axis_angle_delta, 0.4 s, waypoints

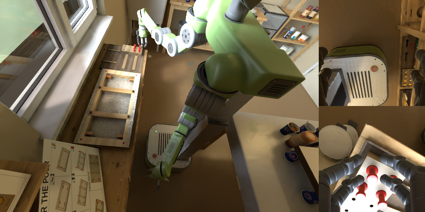R 384 -691 854, 0 0 -100, -51 86 0, 25, tips 19 -21 146, 18 21 147, -18 21 147, -18 -21 147. L 148 348 572, 0 0 -100, 99 -11 0, 126, tips 18 74 147, 18 -74 147, -18 -74 147, -18 74 147. Base. Camera 279 508 1636, -9 -57 -82, -99 -5 14

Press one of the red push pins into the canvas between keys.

right position: 0.0 0.0 -1.5; rotation: -0.17 -0.61 0.78 0.4; gripper: 2.6; index: 0.0 0.0 -0.1; middle: 0.0 0.1 0.0; ring: 0.0 -0.1 0.0
left position: 0.0 0.0 0.0; rotation: -0.24 -0.09 -0.97 0.7
base: 0.0 0.0 0.0
